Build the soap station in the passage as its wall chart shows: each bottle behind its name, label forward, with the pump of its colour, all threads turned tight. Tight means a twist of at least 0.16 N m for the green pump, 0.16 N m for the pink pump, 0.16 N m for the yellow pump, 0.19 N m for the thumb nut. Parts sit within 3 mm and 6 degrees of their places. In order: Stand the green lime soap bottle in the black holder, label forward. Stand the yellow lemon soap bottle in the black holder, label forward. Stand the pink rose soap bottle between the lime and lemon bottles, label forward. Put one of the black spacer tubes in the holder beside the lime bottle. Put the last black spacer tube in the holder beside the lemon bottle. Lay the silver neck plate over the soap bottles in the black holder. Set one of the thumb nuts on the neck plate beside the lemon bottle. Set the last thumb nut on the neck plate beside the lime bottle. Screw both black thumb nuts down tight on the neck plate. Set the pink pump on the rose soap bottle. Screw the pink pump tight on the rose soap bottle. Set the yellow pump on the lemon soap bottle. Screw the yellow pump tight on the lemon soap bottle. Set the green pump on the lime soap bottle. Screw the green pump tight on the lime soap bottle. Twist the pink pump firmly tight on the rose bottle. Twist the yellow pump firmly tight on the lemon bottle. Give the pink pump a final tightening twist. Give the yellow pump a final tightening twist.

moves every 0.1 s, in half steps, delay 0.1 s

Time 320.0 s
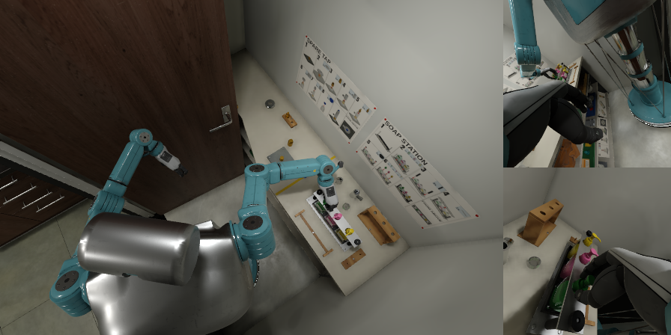C570 R580800316501600497528496404019t515530624i524565625m506563624e502740325 L414779349503600498413503549045t516483625i524424626m506423626e371730299

R500500500500504500500t501510497m500495498
R500500500500508500500t501509498i499495499m500496499
R500500500500510500500t501507498i500496499m500497499
R500500500500512500500t501506498
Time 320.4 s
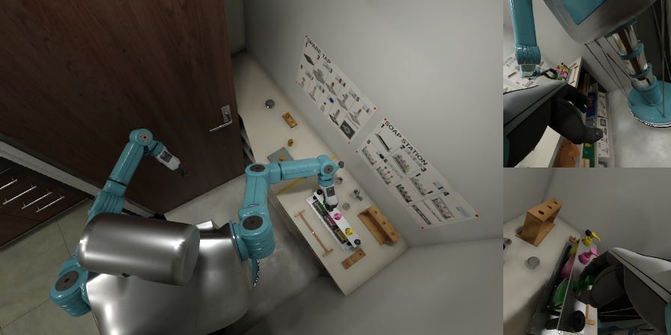C570 R580800316501600497524496403019t515530624i524565625m506563625e503740326 L414779349503600498413503549045t516483625i524424626m506423626e371730299

R500500500t500505499i500497499m500498499
Rt500504499
Ri499498500m500499500
Rt501505499
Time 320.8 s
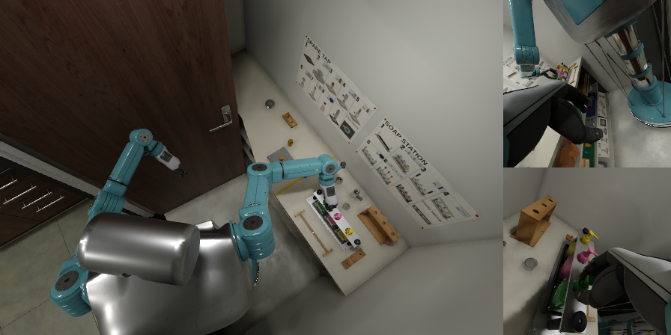C570 R580800316501600497520496402020t515529624i524565625m506563625e504740326 L414779349503600498413503549045t516483625i524424626m506423626e371730299

Rt501506499i499497499m500498499
hold
Rt501505499m500497499
hold
